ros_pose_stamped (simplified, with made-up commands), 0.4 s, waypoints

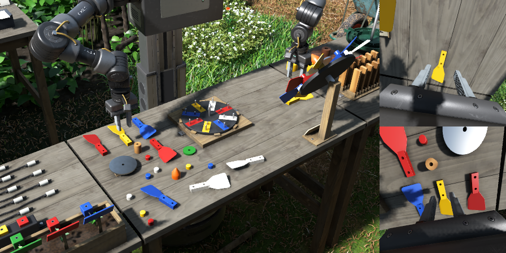R 297 -356 81, 0 0 -100, 12 -99 0, 33. L 383 390 127, 0 0 -100, -99 -12 0, 56. Base. Camera 1664 -814 1119, -71 38 -59, 48 88 0
right_pose: {position: {x: 0.2971, y: -0.3556, z: 0.0807}, orientation: {x: -0.998, y: -0.060, z: 0.001, w: 0.000}}
right_gripper: {position: 0.0326}
left_pose: {position: {x: 0.3828, y: 0.3903, z: 0.1274}, orientation: {x: -0.749, y: 0.662, z: 0.000, w: 0.002}}
left_gripper: {position: 0.0562}
base: {forward: 0.0000, left: 0.0000, turn_left: 0.000}

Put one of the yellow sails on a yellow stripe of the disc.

right_pose: {position: {x: 0.2941, y: -0.3518, z: 0.0506}, orientation: {x: -0.998, y: -0.059, z: 0.000, w: 0.000}}
left_pose: {position: {x: 0.3842, y: 0.3907, z: 0.0505}, orientation: {x: -0.749, y: 0.662, z: -0.002, w: 0.002}}
left_gripper: {position: 0.0328}
